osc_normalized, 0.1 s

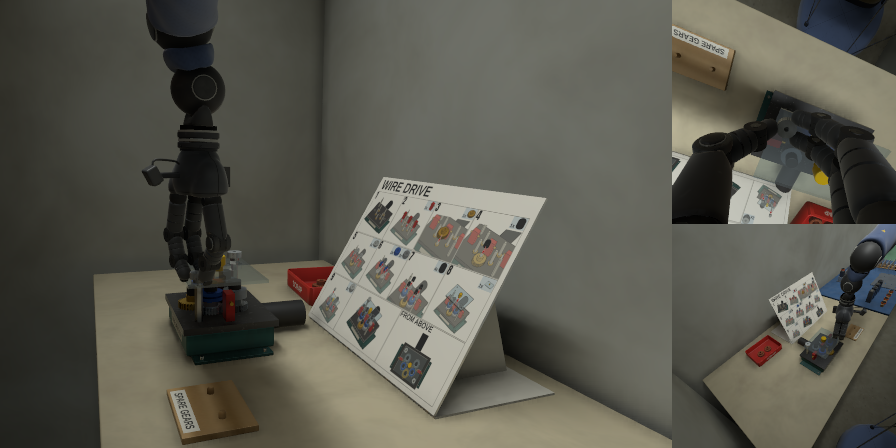R 522 -203 134, 0 -1 -100, -28 96 -1, 14, tips 0 -19 176, 15 18 178, -15 18 178. Camera 341 -1029 323, 44 89 -14, 90 -44 3

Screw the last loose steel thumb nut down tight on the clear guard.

[-0.007, 0.002, 0.000, 0.003, 0.001, -0.282, 0.99, 0.000, 0.000, 0.000, 0.000, 0.000, 0.000, 0.000, 0.000, 0.000]
